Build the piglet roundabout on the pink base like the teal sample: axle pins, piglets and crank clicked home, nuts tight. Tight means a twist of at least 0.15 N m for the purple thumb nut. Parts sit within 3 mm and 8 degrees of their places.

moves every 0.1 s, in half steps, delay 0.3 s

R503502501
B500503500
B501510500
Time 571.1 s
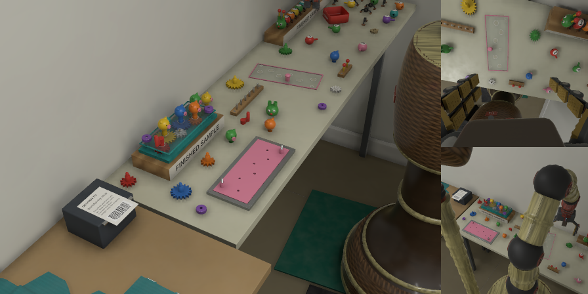C538 R566669646499600500530500595132e633532604

B503520500
R501500497 B504531500
B505541501
B506549501
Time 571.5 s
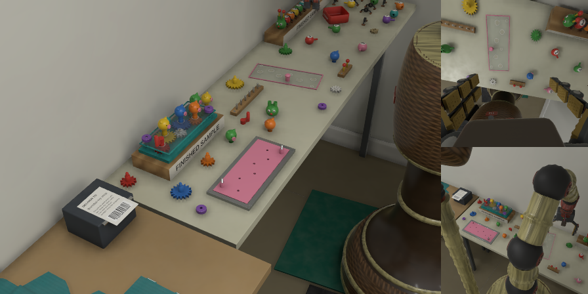C538 R565669643499600500530500595132e631532601

B507557501
B508563500
B509567500
B509570501
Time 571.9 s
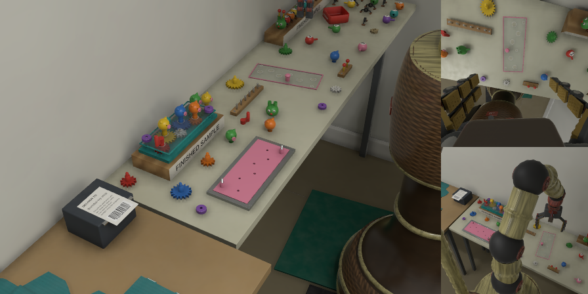C538 R557669624499600500529500596132e623532583

B509572501
B508572501
B508570501
B508567501
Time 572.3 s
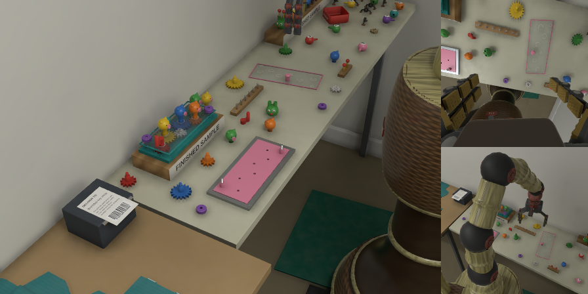C538 R544669598499600501529500596132e612532557

B508560500
B507553500
B506546500
B504538501
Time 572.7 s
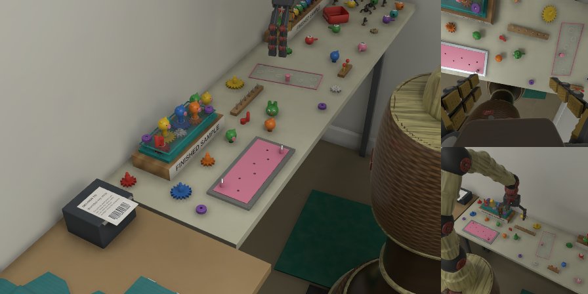C538 R534669572499600501529499596132e603531534

B503528500
B502518500
hold
hold
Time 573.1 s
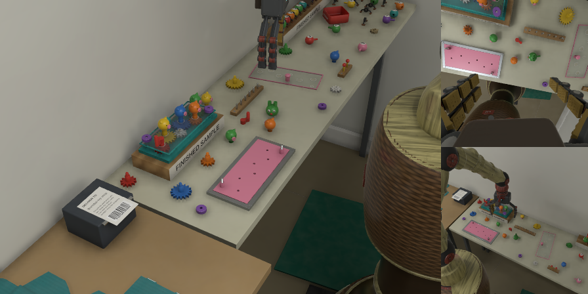C538 R526670558500600501529499596132e596531518

hold
hold
hold
hold
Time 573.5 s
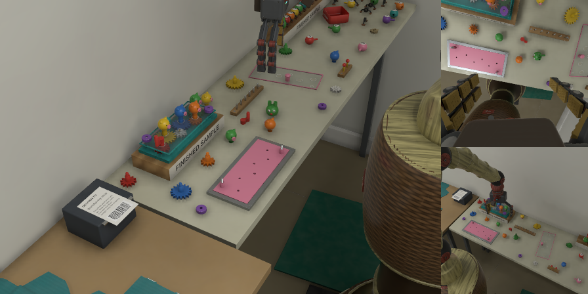C538 R526669557499600501529500596132e596531516

hold
hold
hold
hold
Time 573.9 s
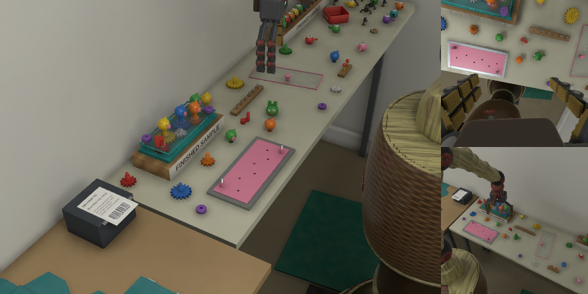C538 R526669556499600501529499596132e596531515

R504500499
R504506499
R504520502e473524492
R503540505500500500500e472544494
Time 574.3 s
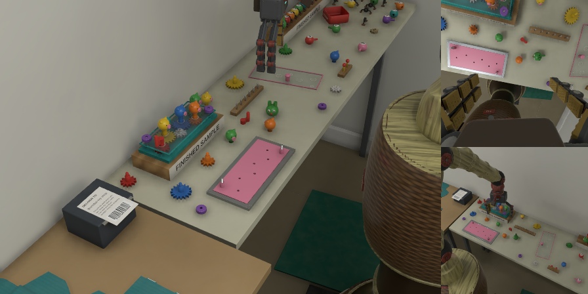C538 R526669556499600501529500596132e596531515

R503554505e472556494
R502554503e471554495
R504550502e472550494
R504538502e477546491
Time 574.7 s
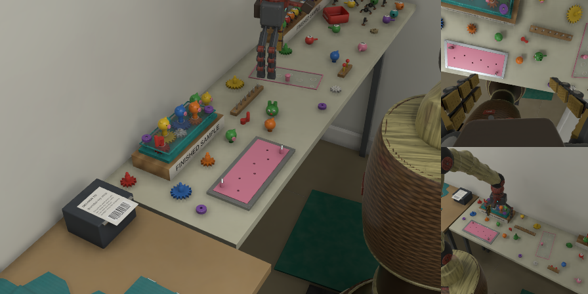C538 R526676556499600501529499596132e596537516

Re481532489
hold
hold
hold
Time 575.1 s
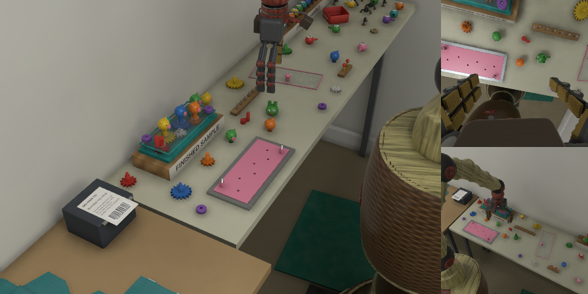C538 R526683556499600501529499596132e596545515

R502506503
R501504504500498500460
R493506514498484501460
R483510528498466501460
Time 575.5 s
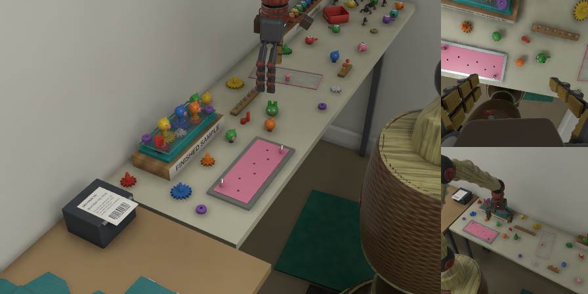C538 R526683556499600501529499596132e596545515

R469522544497446499500
R458534556500430500500
R453546563500422500460
R453550563500420500460
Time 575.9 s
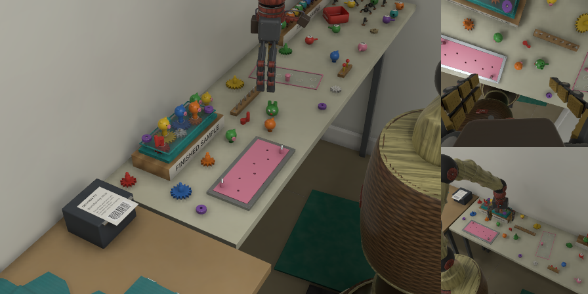C538 R522685560499600500507500600130e592547519

R454558561500420500460
R454564561499420503460
R457576558499422503460
R460582553501430502460
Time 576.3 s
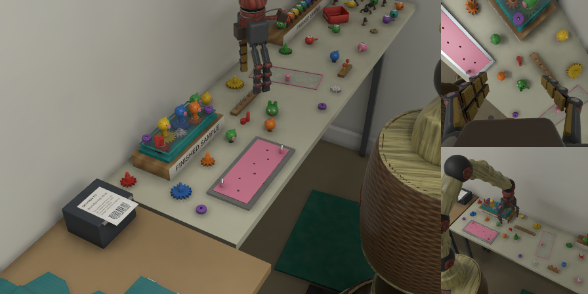C538 R512694573500600499453501588098e579556530

R474580537501450502460
R487566520501472502460
R498538508501490502460
R502514503501498502464
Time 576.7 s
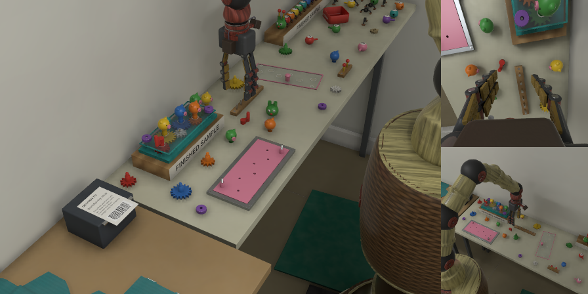C538 R503710583500600499417501556061e568569541

hold
hold
R502504503500500500500
hold
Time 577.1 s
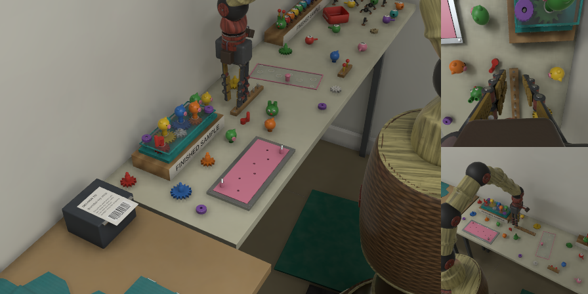C538 R503715584500600499415500552025e566572543

R504508502
R504520502
R504532502502500499500
R503538501
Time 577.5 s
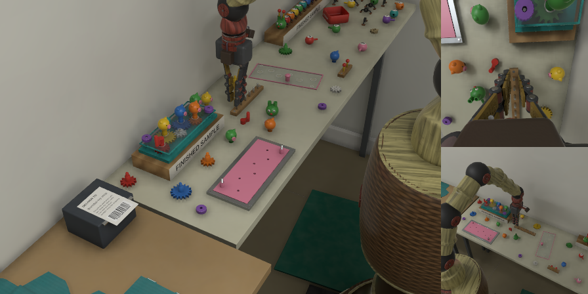C538 R503715584500600500415500552016e566572543

R503530501
R503516501
hold
hold
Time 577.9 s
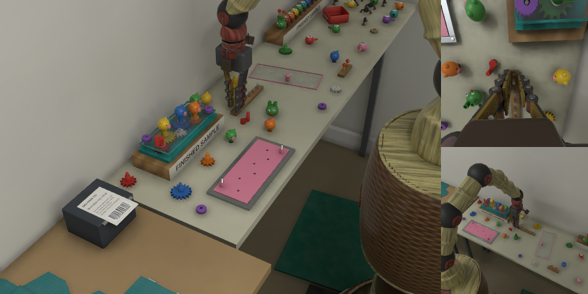C538 R503721584501600500415500552016e563575544

R504502502498500501484
R502502503
hold
hold
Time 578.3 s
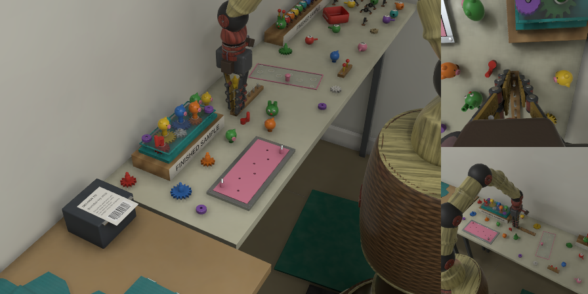C538 R503722584500600500415500552016e563576544

R503502501
hold
hold
hold
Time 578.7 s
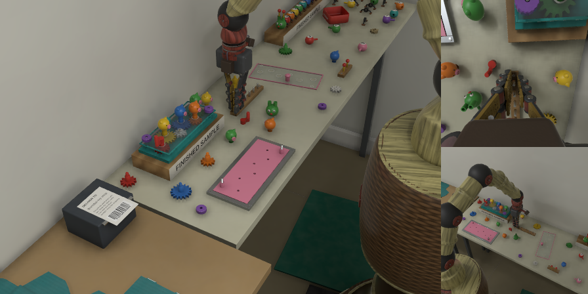C538 R503722584500600500415500553006e564576545

hold
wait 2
R502488503
R503476501
R507464486
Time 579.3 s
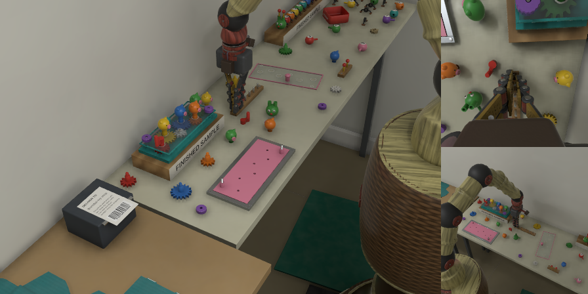C538 R503722584500600500415500553004e563576545

R517462465
R528466438
R536474416
R540484404
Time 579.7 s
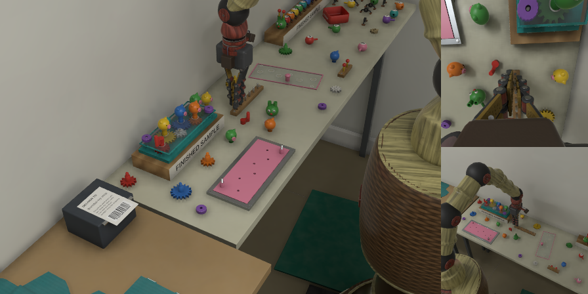C538 R504715581500600501415500553004e567570541

R542490400
R542498400
R542504400
R541512403
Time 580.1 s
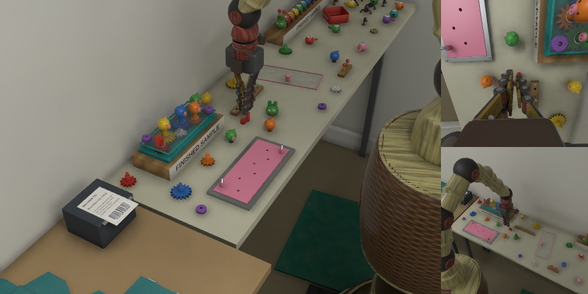C538 R512711559500600501415499553004e573561529

R538518410
R530528432
R519532456
R509526482
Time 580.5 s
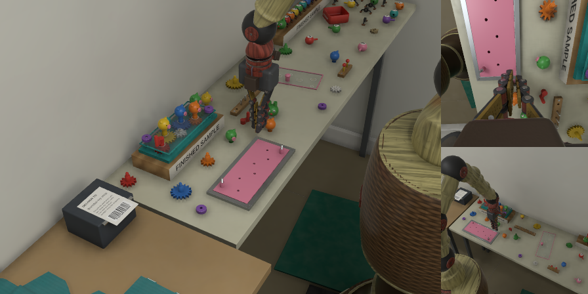C538 R519713541500600501415500553004e577557519

R505516497
R504506502
R504504502500500500500
hold
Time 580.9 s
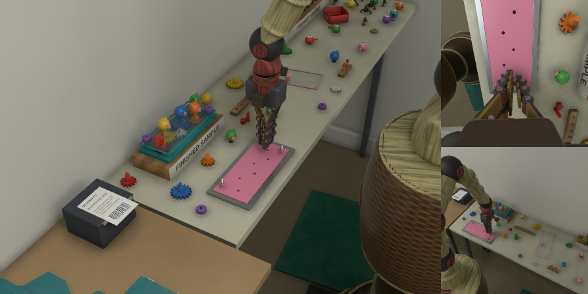C538 R521717535500600500415500553004e575558518

hold
hold
hold
hold
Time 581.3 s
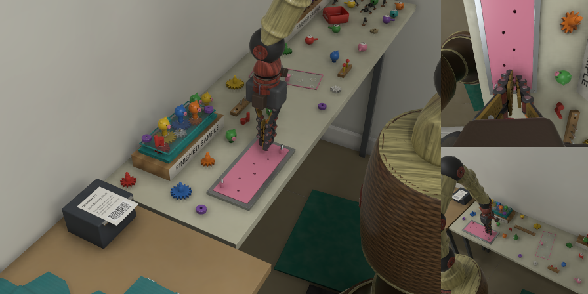C538 R521718535500600501415500553004e575558518

R505502504
R506502506
hold
R502502503
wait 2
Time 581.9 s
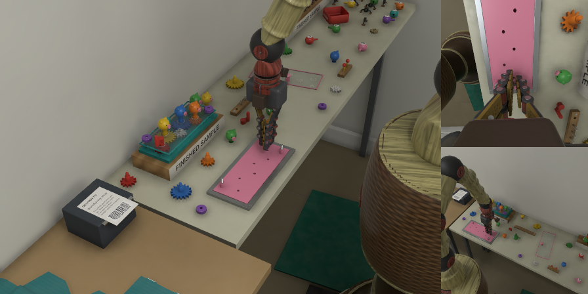C538 R522718535500600501415500553004e575558518

R504508499
R506514498
R504516499
R504514502
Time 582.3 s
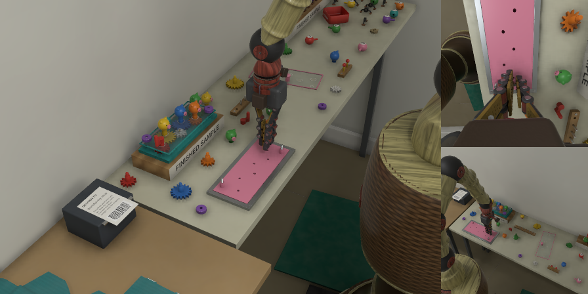C538 R522718535500600501415500553004e575559518

R504512502
R502510503
R502508503
hold
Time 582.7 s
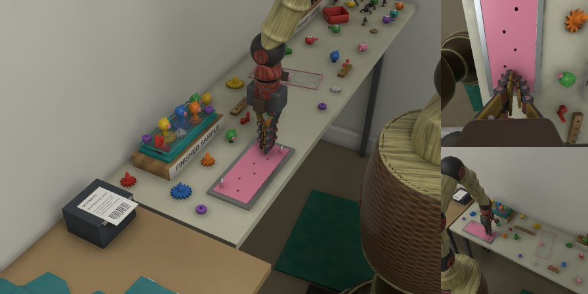C538 R522721535500600501415500553004e573560518

hold
R502514503
R502520503
R502520503
hold
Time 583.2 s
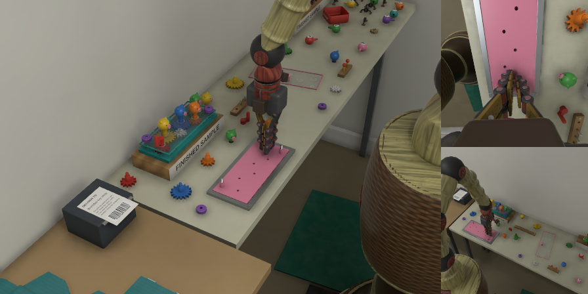C538 R522721535501600501415500553004e572561519

hold
hold
R502512503
R502516503
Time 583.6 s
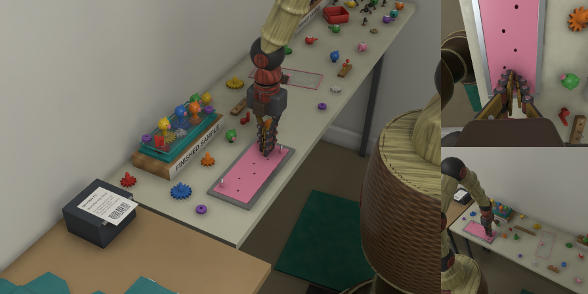C538 R522723535501600501415500553004e571562519

hold
hold
R502508503497500499510
R502504503497500499509
R502502503
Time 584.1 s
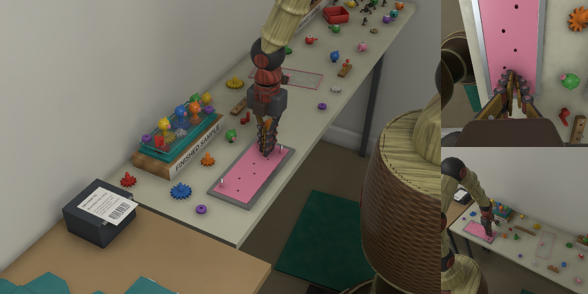C538 R522723535500600501415500553004e571562519

hold
hold
hold
R504504502500500500500
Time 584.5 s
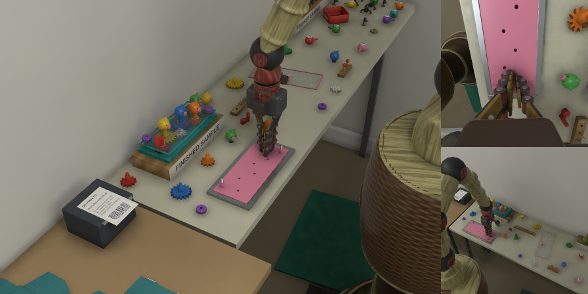C538 R522723535501600500415501553007e572562519

hold
hold
hold
R502482503
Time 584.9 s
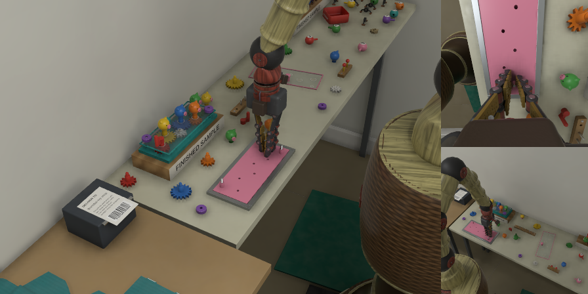C538 R522723535501600500415501553014e572562519

R502462506
R496450522
R494458542
R482470574
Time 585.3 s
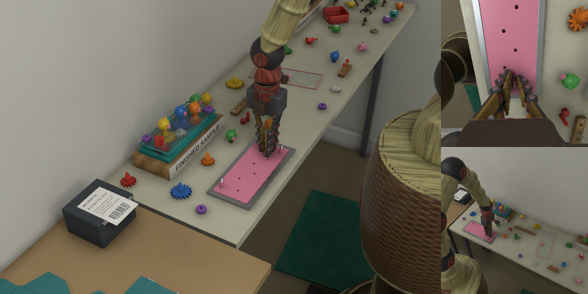C538 R522721535501600500415500553015e574559518

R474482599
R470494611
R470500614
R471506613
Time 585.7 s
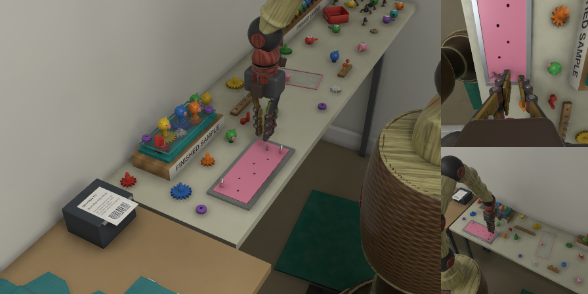C538 R518712548501600500415501553015e576558523

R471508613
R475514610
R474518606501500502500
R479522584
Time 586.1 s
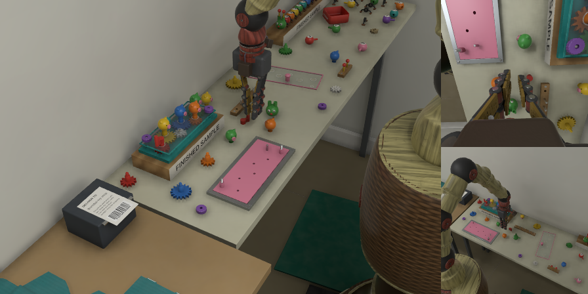C538 R512712571501600499415501553015e572565535

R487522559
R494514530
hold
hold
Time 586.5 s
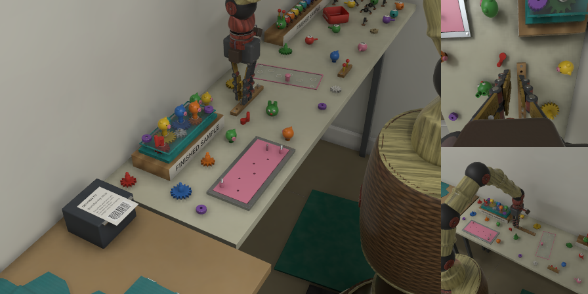C538 R507715587501600499415501553015e568573545

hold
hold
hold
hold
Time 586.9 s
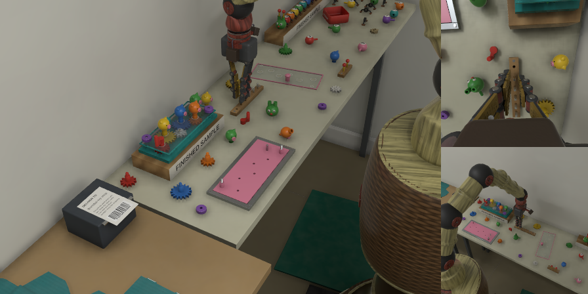C538 R507716590500600500415500553015e568573546

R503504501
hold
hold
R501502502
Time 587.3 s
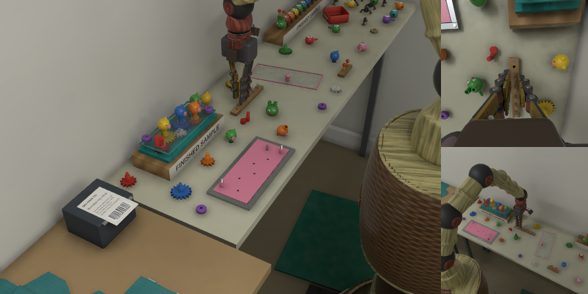C538 R507716590500600500415500553015e568573546

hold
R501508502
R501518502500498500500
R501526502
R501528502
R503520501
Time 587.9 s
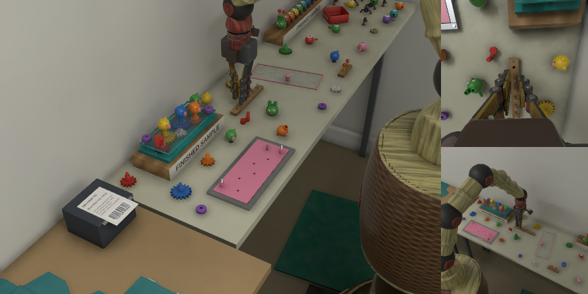C538 R506719589500600500415500552015e567574546

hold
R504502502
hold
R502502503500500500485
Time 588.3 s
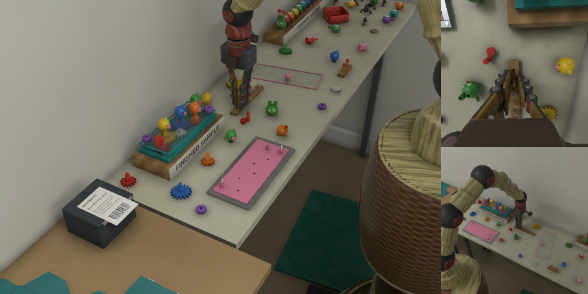C538 R506722589500600500415500552015e565576547

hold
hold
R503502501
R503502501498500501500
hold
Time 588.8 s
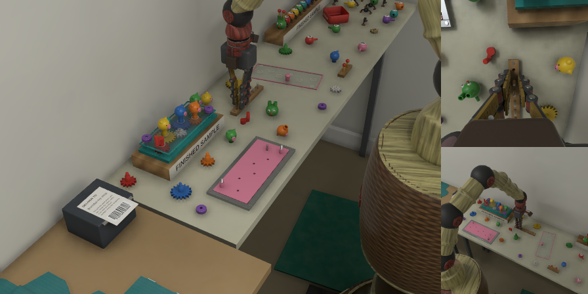C538 R506722590500600500415500552015e565576547

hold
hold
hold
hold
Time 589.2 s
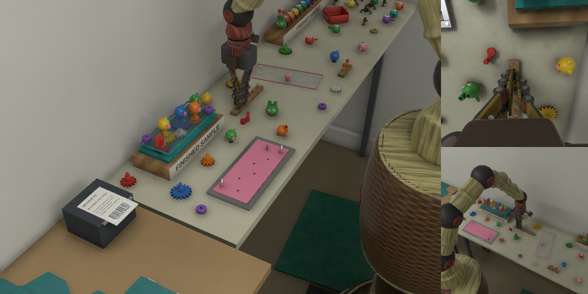C538 R506722589500600500415500552005e566576547

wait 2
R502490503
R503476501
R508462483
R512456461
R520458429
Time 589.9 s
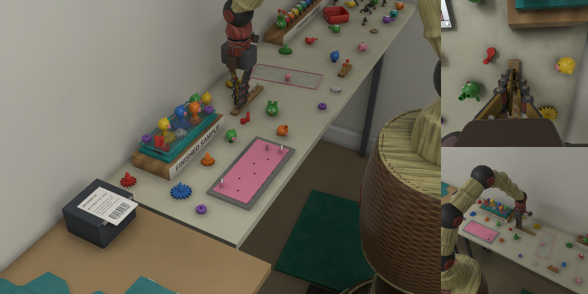C538 R506720590500600500415500552004e566575547

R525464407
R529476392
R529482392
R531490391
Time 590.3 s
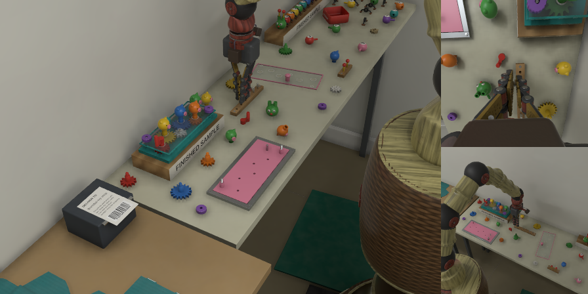C538 R509712579500600501415499552004e572565537

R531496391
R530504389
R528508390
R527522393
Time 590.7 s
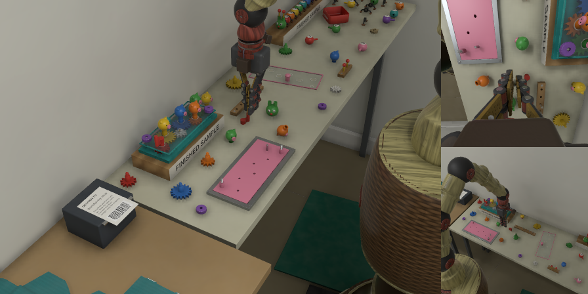C538 R514708556500600501415499552004e577558524

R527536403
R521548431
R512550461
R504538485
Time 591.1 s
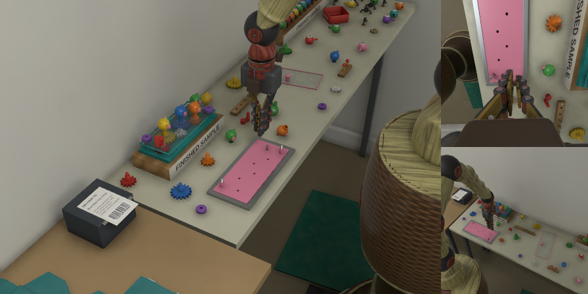C538 R519710533500600501415500552004e579555514

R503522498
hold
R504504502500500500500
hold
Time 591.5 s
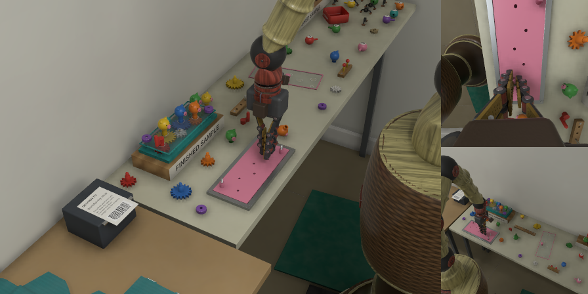C538 R521719525500600500415500552004e575558513

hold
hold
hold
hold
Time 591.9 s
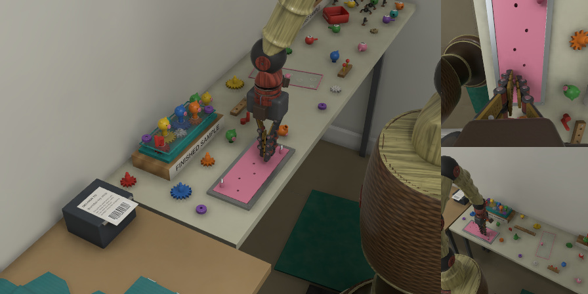C538 R522719525500600500415500552004e574559513

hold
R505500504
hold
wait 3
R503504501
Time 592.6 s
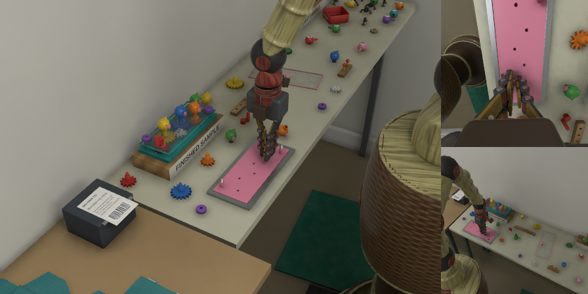C538 R522719525500600500415500552004e575558513

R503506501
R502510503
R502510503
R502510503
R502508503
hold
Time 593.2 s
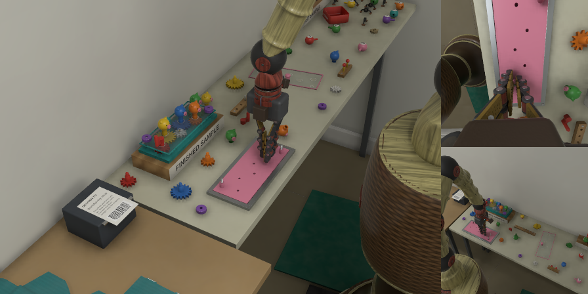C538 R522720525500600500415500552004e574559513

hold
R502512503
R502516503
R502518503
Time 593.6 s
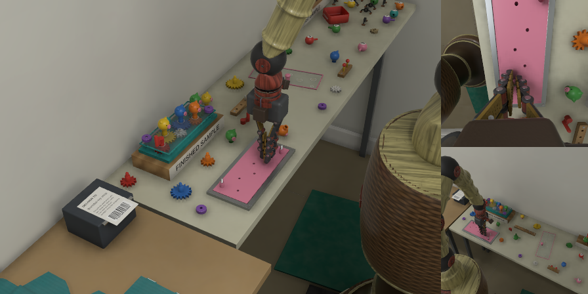C538 R522720525501600500415500552004e573559513

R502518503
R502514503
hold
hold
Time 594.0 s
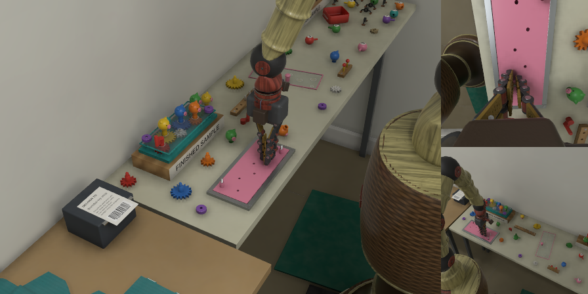C538 R522722525501600500415500552005e572560514

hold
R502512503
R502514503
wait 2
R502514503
